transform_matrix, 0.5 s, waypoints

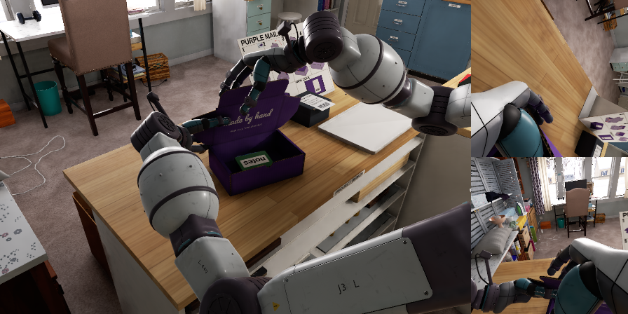R 720 81 251, 15 60 -79, 96 -26 -1, 79, tips 21 8 153, 30 108 155, -1 106 157. L 799 78 130, -12 -99 -4, -55 3 84, 71, tips 15 -10 152, 30 -97 154, 7 -106 155. Base. Camera 105 647 652, 61 -56 -57, -68 -74 0
right matrix: 0.217 0.964 0.152 0.720 0.756 -0.264 0.598 0.081 0.617 -0.015 -0.787 0.251; gripper: 0.079; thumb: 0.021 0.008 0.153; index: 0.030 0.108 0.155; middle: -0.001 0.106 0.157
left matrix: 0.829 -0.546 -0.124 0.799 -0.127 0.032 -0.991 0.078 0.545 0.837 -0.043 0.130; gripper: 0.071; thumb: 0.015 -0.010 0.152; index: 0.030 -0.097 0.154; middle: 0.007 -0.106 0.155
base: 0.000 0.000 0.000

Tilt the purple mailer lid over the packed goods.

right matrix: 0.257 0.951 0.173 0.728 0.743 -0.309 0.594 0.086 0.618 -0.024 -0.786 0.289; middle: 0.005 0.108 0.155
left matrix: 0.842 -0.523 -0.129 0.799 -0.136 0.025 -0.990 0.078 0.522 0.852 -0.050 0.131; gripper: 0.068; thumb: 0.021 -0.014 0.153; index: 0.030 -0.102 0.154; middle: 0.006 -0.104 0.155
